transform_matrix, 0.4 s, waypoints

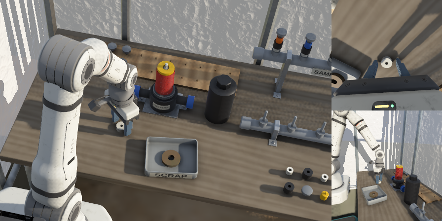R 419 -81 18, -1 0 -100, 66 75 -1, 52. Camera -530 -320 1354, 61 7 -79, 19 -98 6
matrix: -0.750 0.662 -0.007 0.419 0.662 0.750 -0.001 -0.081 0.005 -0.005 -1.000 0.018; gripper: 0.052

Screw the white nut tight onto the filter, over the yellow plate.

matrix: -0.750 0.662 -0.007 0.419 0.662 0.750 -0.001 -0.080 0.005 -0.005 -1.000 0.017; gripper: 0.012
